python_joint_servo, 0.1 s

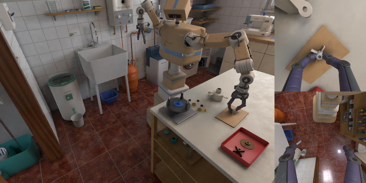R joints 148 0 -109 82 -84 58 75, 336 -83 335, 0 0 -100, 0 100 0, 126, tips 0 -74 146, 0 74 147. L joints 46 115 -89 75 -52 27 30, 43 734 31, 0 0 -100, -86 51 0, 9, tips 0 11 145, 0 -15 146. Torso joints 465. Base. Camera 898 1208 702, -30 -78 -55, -92 39 -5
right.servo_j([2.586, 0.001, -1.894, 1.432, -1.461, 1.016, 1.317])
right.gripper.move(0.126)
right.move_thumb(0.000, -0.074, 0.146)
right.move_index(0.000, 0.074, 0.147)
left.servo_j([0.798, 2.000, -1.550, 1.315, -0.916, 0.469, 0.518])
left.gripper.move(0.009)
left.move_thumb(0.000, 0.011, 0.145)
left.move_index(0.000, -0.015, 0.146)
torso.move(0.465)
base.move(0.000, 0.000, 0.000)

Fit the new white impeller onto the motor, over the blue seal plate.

right.servo_j([2.586, 0.002, -1.894, 1.433, -1.461, 1.016, 1.317])
left.servo_j([0.779, 2.022, -1.512, 1.324, -0.942, 0.479, 0.509])
left.gripper.move(0.000)
left.move_thumb(0.000, -0.024, 0.120)
left.move_index(0.000, 0.037, 0.102)
